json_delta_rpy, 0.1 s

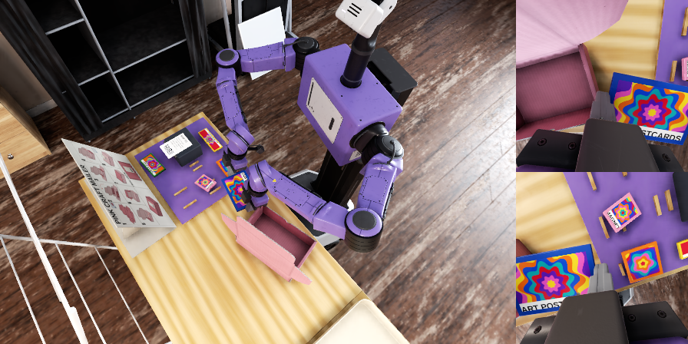R 478 -14 932, 20 -1 -98, 4 -100 2, 0. L 473 148 933, 21 2 -98, 5 -100 -1, 0. Base. Camera 658 570 2000, -22 -44 -87, -91 42 2

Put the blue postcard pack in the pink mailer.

{"base": {"forward": 0.0, "left": 0.0, "turn_left": 0.2}}
